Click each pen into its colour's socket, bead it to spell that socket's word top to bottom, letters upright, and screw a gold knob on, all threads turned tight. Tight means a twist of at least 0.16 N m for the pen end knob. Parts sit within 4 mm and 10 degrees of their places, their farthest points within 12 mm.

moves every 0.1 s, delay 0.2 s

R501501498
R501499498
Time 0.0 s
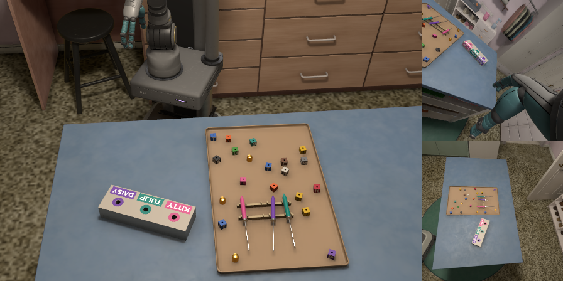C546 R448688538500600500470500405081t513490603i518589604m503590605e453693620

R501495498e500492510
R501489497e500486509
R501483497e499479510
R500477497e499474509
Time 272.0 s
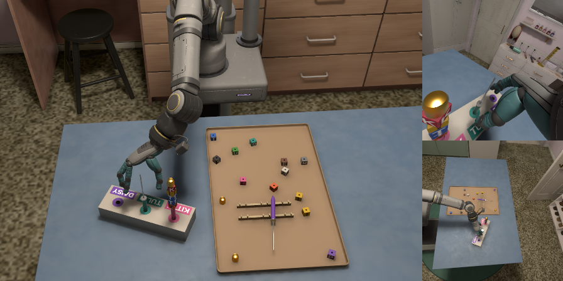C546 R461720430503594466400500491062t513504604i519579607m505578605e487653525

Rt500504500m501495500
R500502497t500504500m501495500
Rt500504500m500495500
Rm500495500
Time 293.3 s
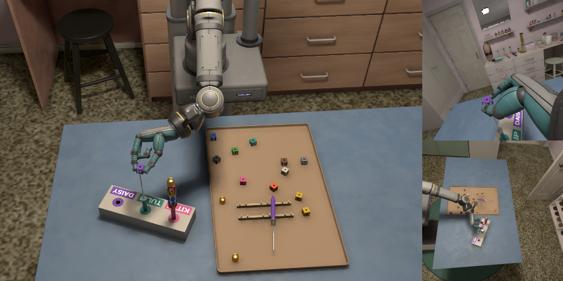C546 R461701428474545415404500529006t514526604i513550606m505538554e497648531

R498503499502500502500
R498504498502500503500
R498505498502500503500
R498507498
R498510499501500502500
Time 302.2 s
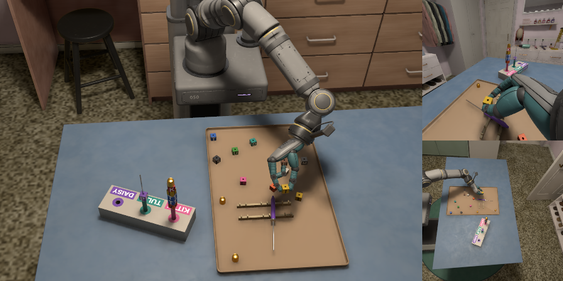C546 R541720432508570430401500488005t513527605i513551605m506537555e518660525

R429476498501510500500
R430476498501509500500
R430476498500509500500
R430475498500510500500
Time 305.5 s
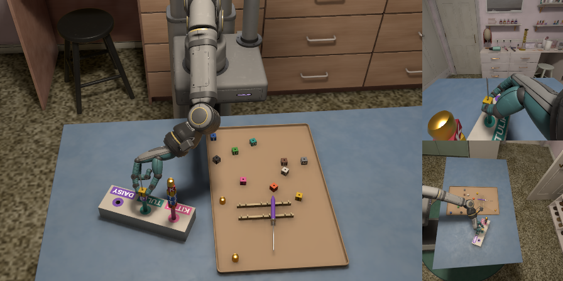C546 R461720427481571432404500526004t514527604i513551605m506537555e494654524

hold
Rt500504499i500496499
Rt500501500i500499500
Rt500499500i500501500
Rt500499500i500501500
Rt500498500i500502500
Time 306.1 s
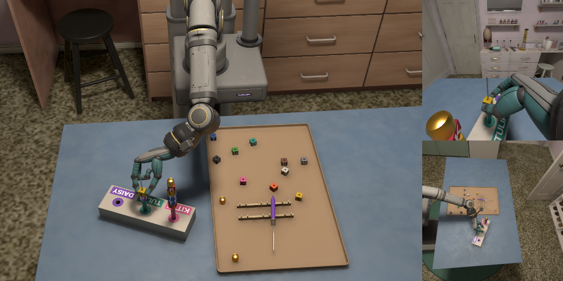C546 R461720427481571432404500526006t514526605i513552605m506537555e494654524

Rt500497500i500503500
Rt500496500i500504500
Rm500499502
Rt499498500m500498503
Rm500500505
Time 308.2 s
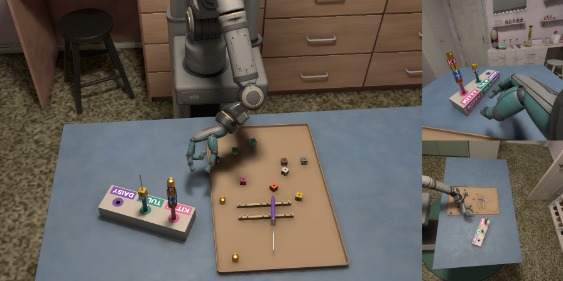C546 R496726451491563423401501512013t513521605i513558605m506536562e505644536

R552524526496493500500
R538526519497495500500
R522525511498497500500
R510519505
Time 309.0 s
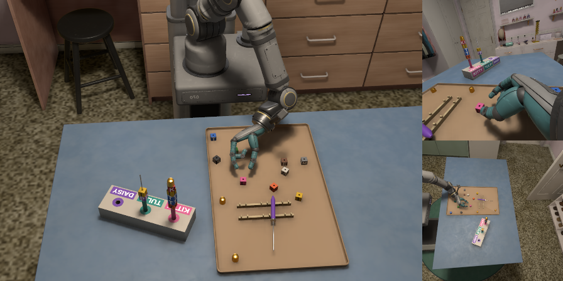C546 R521738464499557418400500501013t513521605i513558605m506536562e516651533

hold
R499502496
R499505490500501500500
R499509484500502500500
R499512481
R499515484500502500500
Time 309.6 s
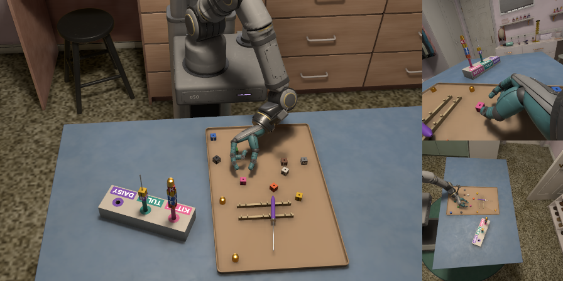C546 R521739463499557418400500501013t513521605i513558605m506536562e516651532

R499516488
R499513494
hold
R500504499
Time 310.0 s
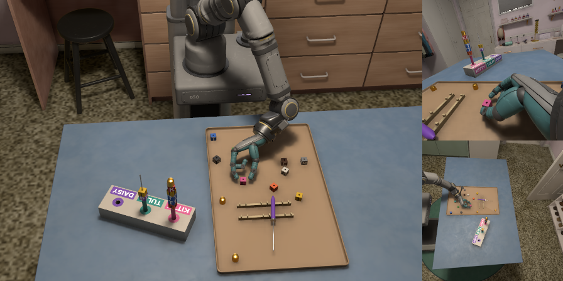C546 R521743458497557418400500503013t513521605i513558605m506536562e518655528

hold
hold
hold
Rt500505500i500496500
Rt500506500i500495500
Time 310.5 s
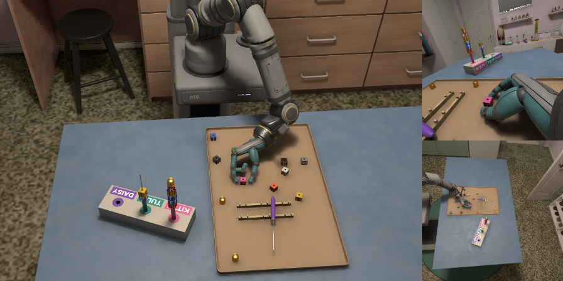C546 R521744457497557418400500503013t513521605i513558605m506536562e518657527

Ri500495500
Rt499505500i500494500
Rt499505500i500494500
Rt500503499i500496499
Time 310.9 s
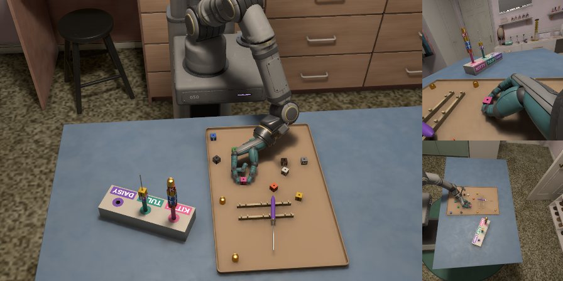C546 R521744457497557418400500503006t513526605i513553606m506536562e518657527

R499502500t501508497i501492497m500500499
Rt501513495i502487495m500500497
Rt501514495i502487495
Rt501515495i502486495m500500497
R499498499m500500497
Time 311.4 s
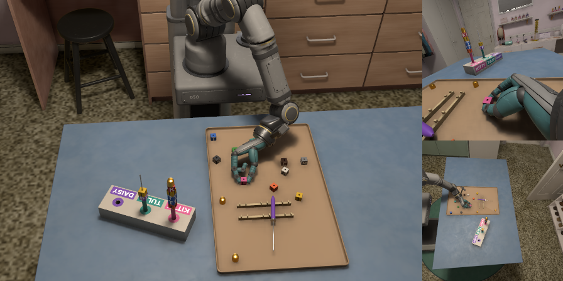C546 R521745457497557418400500503004t513528605i513551605m506536561e518657527

R498490499
R494479497500501499500m500500497
R485467493500502500500
R475459488500503500500
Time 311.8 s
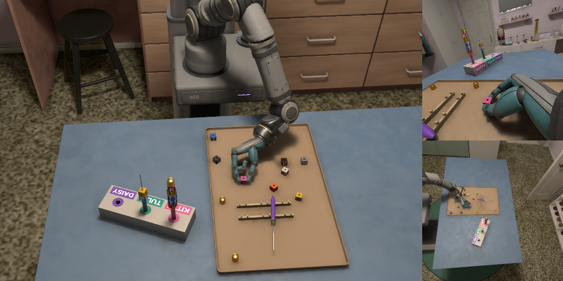C546 R521743457497557418400500503003t513528604i513551605m506536557e518656528

R462457482500504500500m500500498
R453458478500504500500
R447461476500505500500
R444463474500505500500m500501499
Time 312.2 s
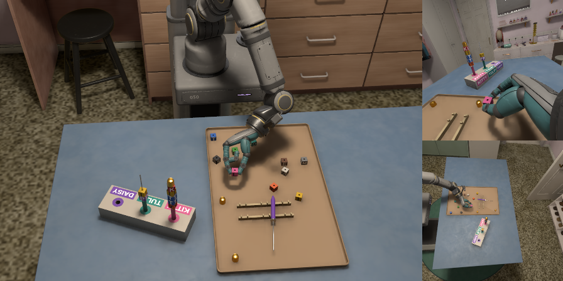C546 R513730453495557418400500506003t513528604i513551605m506536554e513650532

R443464474500505500500
R443465474500505500500
R443465474500505500500
R443465474500505500500
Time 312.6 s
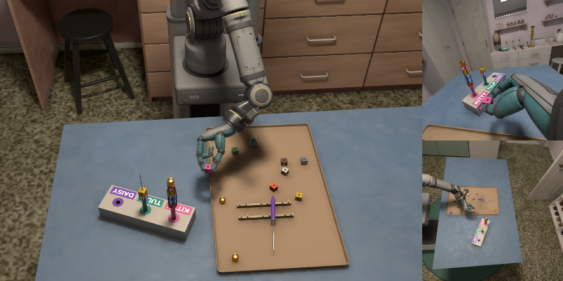C546 R496718445491558419401500512004t513528604i513551605m506537553e505645536

R443465474499505501500
R444466474499505501500
R446470475499505501500
R451477477500505500500
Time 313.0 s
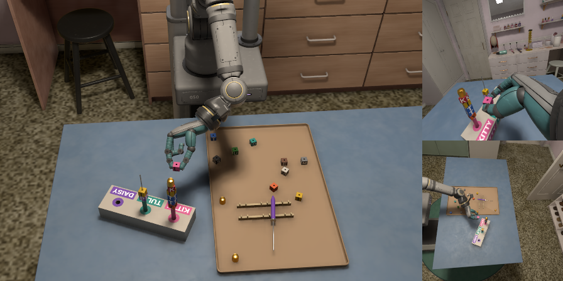C546 R476706435485557419402500518004t513528604i513551605m506537553e499644536

R461489482500504500500
R472500487
hold
hold
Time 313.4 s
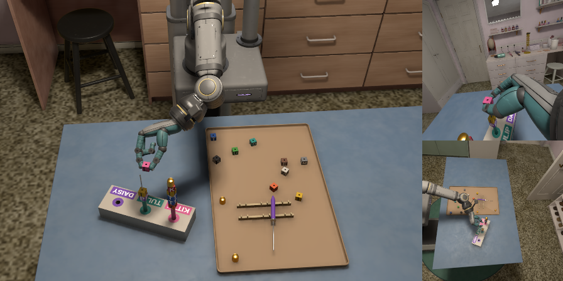C546 R463700429482557420402500522004t513528604i513551605m506537553e496645534

hold
R499502500
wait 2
R500504500
R500508499
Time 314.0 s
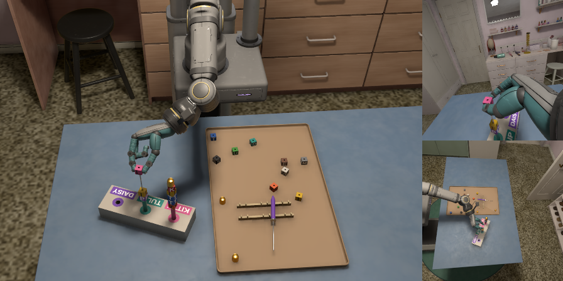C546 R461701428481557420403500523004t513528604i513551605m506537553e495646532

R500513499
R500516499t502515495i502487495
R499521500
R499528500
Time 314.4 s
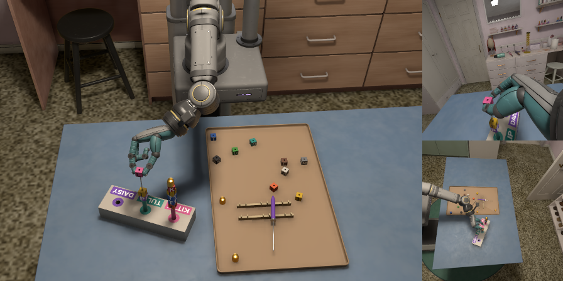C546 R461703427481557420403500523004t513528604i513551605m506537553e495647531

R499533500
R500533500
R500526500
hold
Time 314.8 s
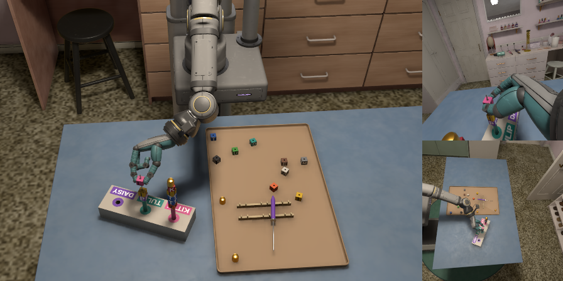C546 R461712427481557420403500523004t513528604i513551605m506537553e495650528

hold
hold
hold
Rt501509497i501491497
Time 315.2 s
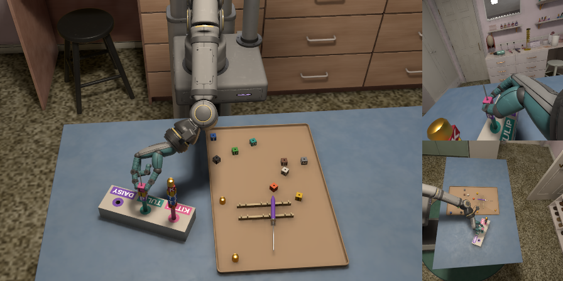C546 R461716427481557420403500523004t513528604i513551605m506537553e496651526

Rt500502499i500498499
Rt500499500i500501500
Rt500499500i500501500
Rt500498500i500502500
Rt500498500i500502500
Rt500495500i500505500m500500502
Ri500504500m500499505
Rm500499506
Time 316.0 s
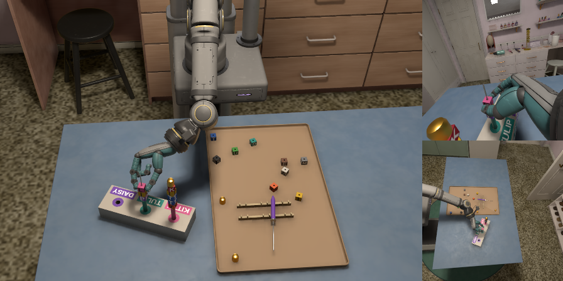C546 R461716427481557420403500523008t513525604i513554605m506537553e496651526

Rm499499506
Rm499500504
hold
R501500503m500501502
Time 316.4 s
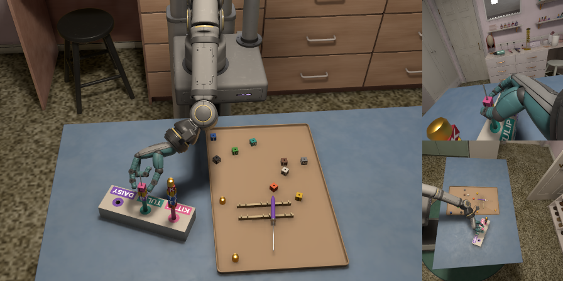C546 R461716427481557420403500523013t513521604i513558605m506536559e496651526

R504498510
R509496521501499500500
R518496533503496500500
R528499543505494500500
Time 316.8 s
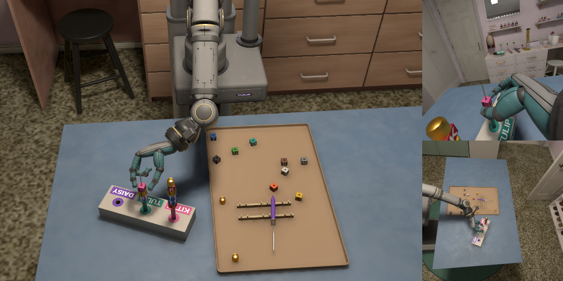C546 R462715430481557420403500522014t513521604i513558605m505537562e496650528

R537505548507491500500
R543512550509490499500
R546516550510489499500
R549518549510488500500
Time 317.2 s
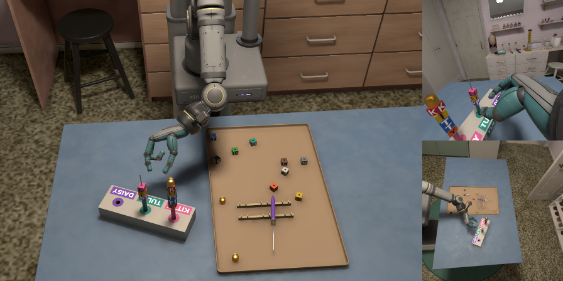C546 R470715442487561422401499516014t513521604i513558605m505537562e497644536

R549519549510488500500
R549519549510488500500
R549519549510488500500
R549519549510488500500
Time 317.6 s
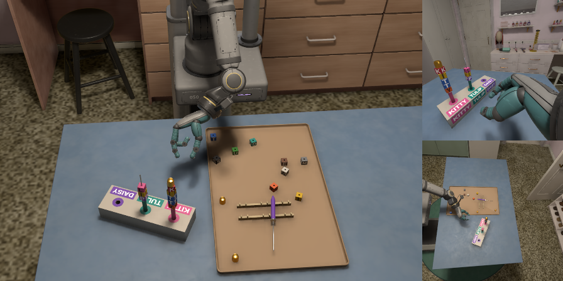C546 R488721460498570428400498501014t513521604i513558605m505537562e499638548

R549519549510488500500
R548520548510488499500
R545523545510489499500
R540525539509490499500
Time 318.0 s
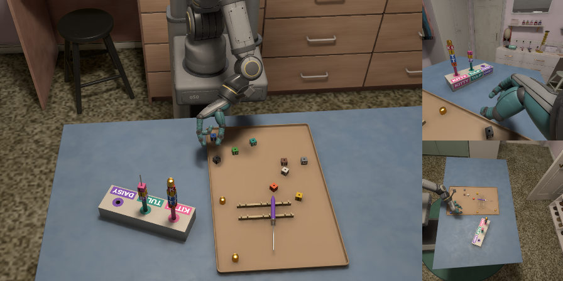C546 R501726474505576435401498490014t513521604i513558605m505537562e501636554

R529526529506492500500
R519524519504495500500
hold
hold
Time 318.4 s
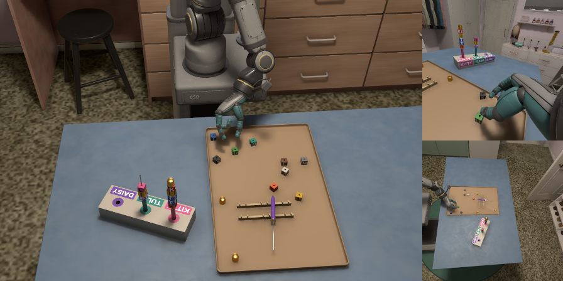C546 R513733487512581443402499479014t513521604i513558605m505537562e503635557

R501505501
R500503500
hold
hold
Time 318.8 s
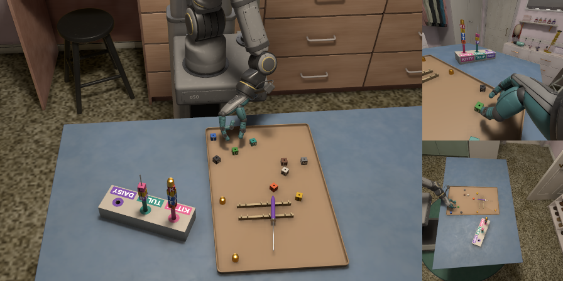C546 R515736488512582444402500478014t513521604i513558605m505537562e504636554

hold
hold
R499502498
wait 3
R500506495
R501510491
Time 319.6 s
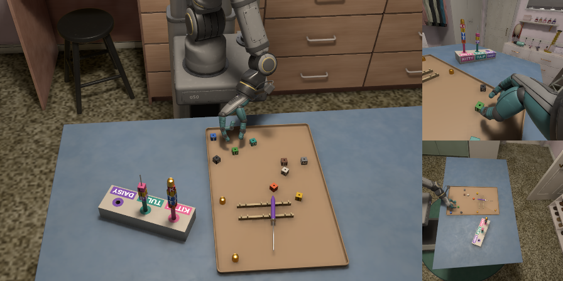C546 R515736488513582444402500478014t513521604i513558605m505537562e504636554

R502516488500501500500
R502519487
R501520491
R500518494
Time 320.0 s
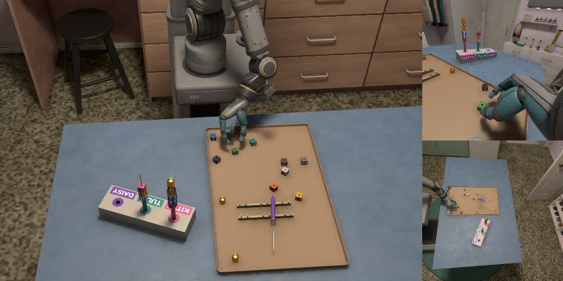C546 R516738486512582444402500478014t513521604i513558605m505537562e506638551

R500513497
hold
hold
hold
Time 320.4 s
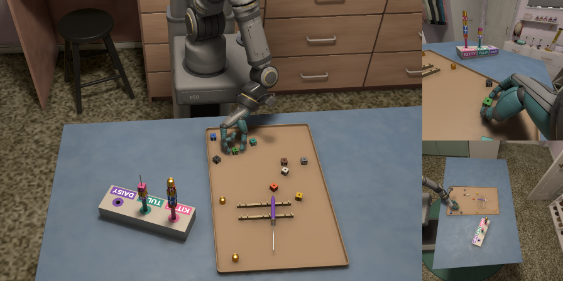C546 R516744484512582444402500479014t513521604i513558605m505537562e508641544

hold
Rt500505500i500495500
hold
Ri500495500
Rt499504500i500495500
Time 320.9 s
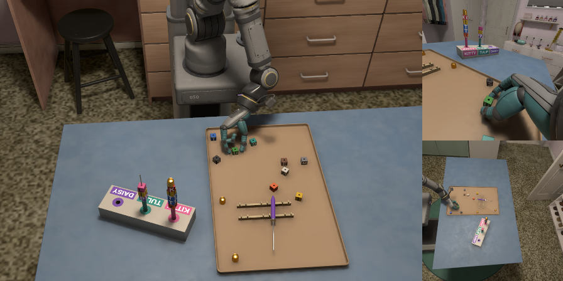C546 R516744484512582444402500479011t513523605i513556605m505537562e508641544

Rt499504500i500495500
Rt499501500i500497500
Rt500505498i501494498m500500499
Rt501510496i502490496m500500497
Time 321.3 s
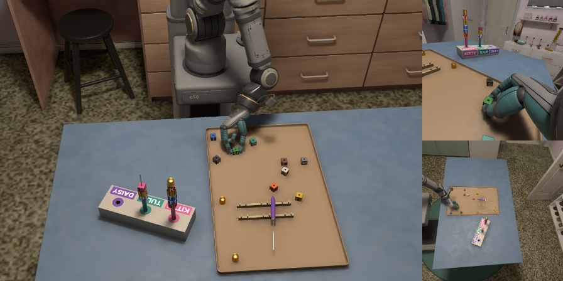C546 R516744484512582444402500479006t513526605i513552606m505537562e508641544

Rt501512496i502489496
Rt500507498i501494498m500500497
Rt500505499i500495499m500500497
hold
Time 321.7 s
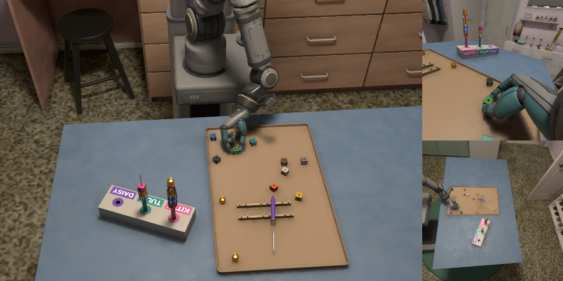C546 R516744484512582444402500479004t513527604i513550605m505537560e508641544

R499496499i501495498m500500497
R498488498500501500500
R493476493500502500500
R485465486500504500500
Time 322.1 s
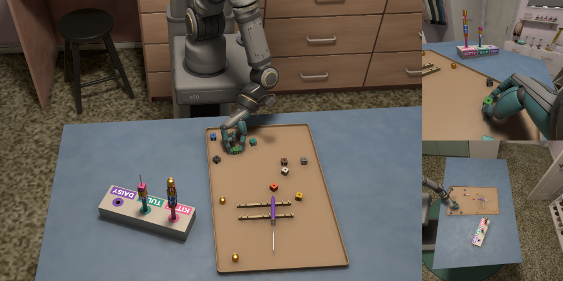C546 R516744483512582444402500479005t513526604i513551605m505537556e508641544

R475460476500506500500
R467460467500507500500
R460464461500508500500
R456467457500509500500
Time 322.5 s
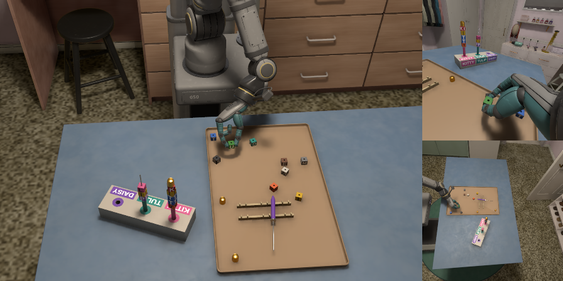C546 R512733479510582443401500483005t513526604i513551605m505537556e504637551

R454469455500510500500
R454469454500510500500
R453470454500509500500
R453470455499509500500t501507498m500500499
